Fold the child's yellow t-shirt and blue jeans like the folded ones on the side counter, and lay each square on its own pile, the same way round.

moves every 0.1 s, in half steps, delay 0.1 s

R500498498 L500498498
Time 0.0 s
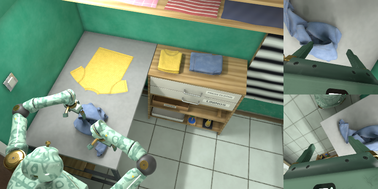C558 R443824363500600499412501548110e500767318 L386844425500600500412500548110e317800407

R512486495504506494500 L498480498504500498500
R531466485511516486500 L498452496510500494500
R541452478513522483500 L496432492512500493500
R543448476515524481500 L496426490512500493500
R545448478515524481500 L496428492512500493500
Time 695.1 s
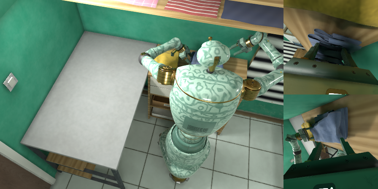C558 R663833543437577513575564484060e716795467 L592863555563576487520500598072e499818519

L484478503
L484480505
L484480503
L490472502502500504500
L498464498504500510503
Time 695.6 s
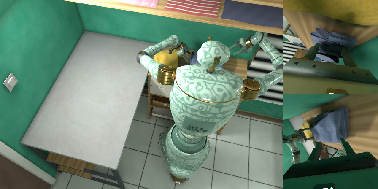C558 R662833543437577513575564484060e716795467 L588857556562578488520499598072e497814520

L502460496503500512500
L502460496501500512500
L500462498501500512500
L500464498501502512500
L500478496
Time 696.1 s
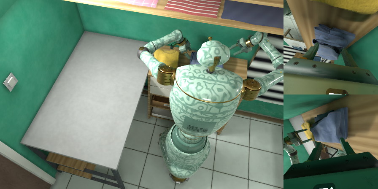C558 R662833543437577513575564484060e716795467 L589847555552585490520500598075e499807524

L500492498
L500498500
hold
hold
hold
L500500498
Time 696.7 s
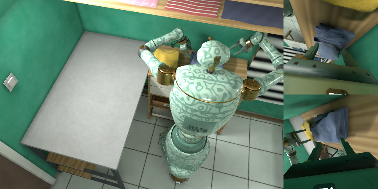C558 R663833543437577513575564484060e716795467 L589846555552585489520500598075e499806524

hold
hold
L500498498
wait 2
L510500494502500506500
L522500491503500512503
L529500489503498514500
L529502489503498514500
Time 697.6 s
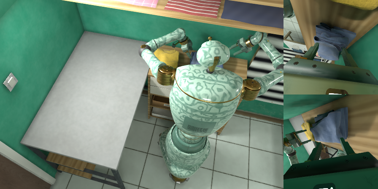C558 R663833543437577513575564484060e716795467 L592846554547588491520500598078e504804527

L527500489503500514500
L525500489503500512500
L525500489503500512500
L524500491501500512500
L516500495502500508500
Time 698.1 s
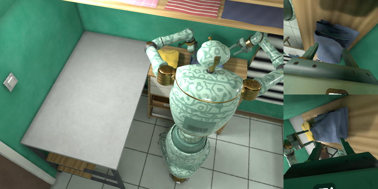C558 R663833543438577513575564484060e716795467 L600846551536593493520499598078e513801531

hold
hold
hold
hold
L500504498
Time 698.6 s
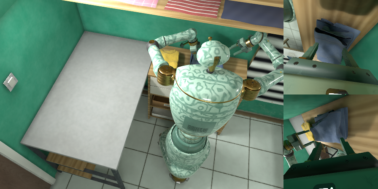C558 R662833543437577513575564484060e716795467 L601846551534594494519499598078e515801531

L500508498
L498510498
L500510498
L500510500
L500512500
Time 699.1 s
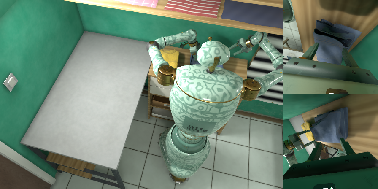C558 R663833543437577513575564484060e716795467 L601849551534594494519499598078e515802531

L500512498
L500510498
L500508498
L500510500
L498510500
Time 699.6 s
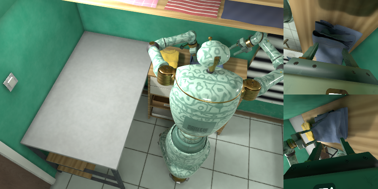C558 R663833543437577513575564484060e716795467 L601852551534594494519499598078e515804530

L498510498
L500510498500500500497
L500512498500500500509
L500510500
L500510500
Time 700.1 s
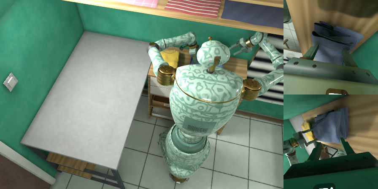C558 R663833543437577513575564484060e716795467 L601855551533594494519500598077e515806530

L500510498
L500512498
L500512498
L500512498498500500500
L500510500
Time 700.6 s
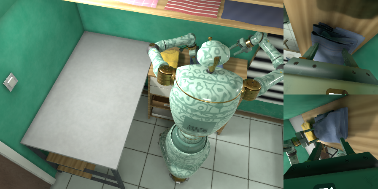C558 R663833543437577513575564484060e716795467 L601858551533594494519499598077e515808529

L500512500
L500514498
L500514498
L500516500
L500498500
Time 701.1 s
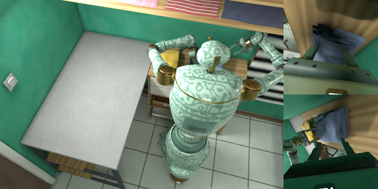C558 R662833543437577513575564484060e716795467 L601860551534594494519499598077e515809529

hold
hold
hold
hold
hold
L500488500
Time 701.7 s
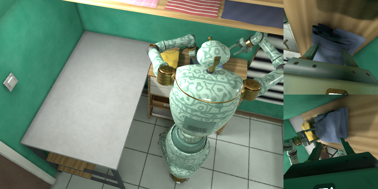C558 R662833543437577513575564484060e716795467 L601860551534594494519500598077e515808529

L500472500500502500503
L500464500
L500462500
L498464500
L498462500498500500504
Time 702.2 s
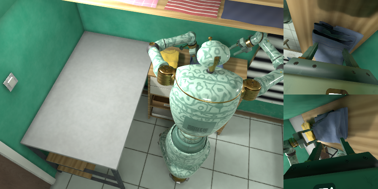C558 R663833543437577513575564484060e716795467 L601852551534594493520500598080e515803530

L496460498498494502500
L494456496496488504503
L492454496496486506500
L492454498496484506503
L492454496496486504500
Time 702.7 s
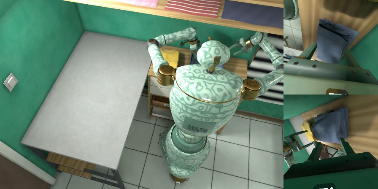C558 R663833543437577513575564484060e716795467 L599840551531595494511503599090e514795532

L492456496494486504500
L496474498
hold
hold
hold
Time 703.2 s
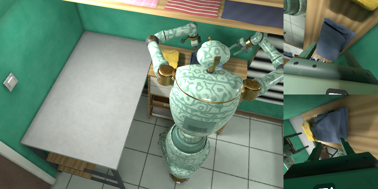C558 R663833543437577513575564484060e716795467 L598834550530595493503506600090e514790532

R501494486500500500504 L490492490500486502500
R503490474500500498507 L481488481500472504503
R504490466 L479486479500468504500
R501490468500500498504 L479486479498470504500
R501490470 L479486481498470504500
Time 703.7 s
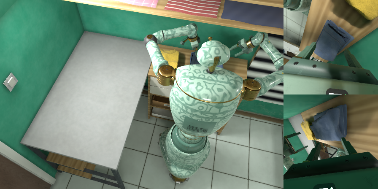C558 R663832538438578513576563484071e719794462 L595831547529596499484506599093e509786531

R503488470500500498504 L477488479498468506500
R503490468 L477488479498468506500
R503490468498500498503 L479486479498470506500
R501490468498498498500 L479486479498470504500
R501490470500498498504 L477486479500468504503
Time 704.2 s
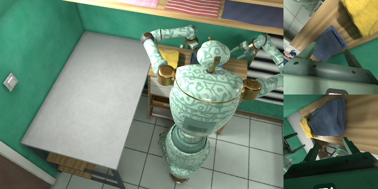C558 R664829530440579513577562484078e722793455 L589828541524597505456506589093e504779529

R503490468500500498500 L477486479500468506500
R503490468498500498503 L479486479498470506500
R503490468 L479486479498470506500
R501490470500500498504 L477488479498470504500
R501490470500500498500 L477486479498468504500
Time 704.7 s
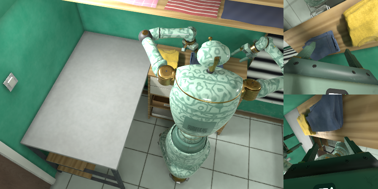C558 R665826521441580512578560484089e725791448 L583824536517598510431505572096e501772527

R503488468500500498504 L477486479498468506500
R503488468498498498500 L479486479498468506503
R501490468498498498503 L477488477500470506500
R501490470 L477488477500470506500
R503490470500500498504 L477486479498468504500
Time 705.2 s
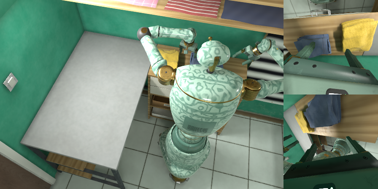C558 R665824513443581512580558484096e726789441 L577821530510599513413502549099e500764525

R503490468 L477486477498468504500
R501492470500500498500 L479488479498472504500
R501494482 L487492487498482504500
L496496496500494502500
R500500500
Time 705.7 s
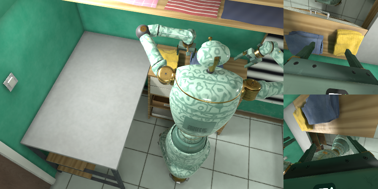C558 R666822507444582512580557484100e727788436 L572818526504599513404500527099e499758522

hold
hold
hold
hold
hold
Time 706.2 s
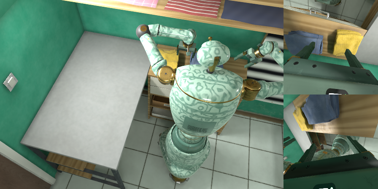C558 R666822507444582512580557484100e727788436 L573818526503599514404500527099e499758522

hold
hold
hold
hold
hold
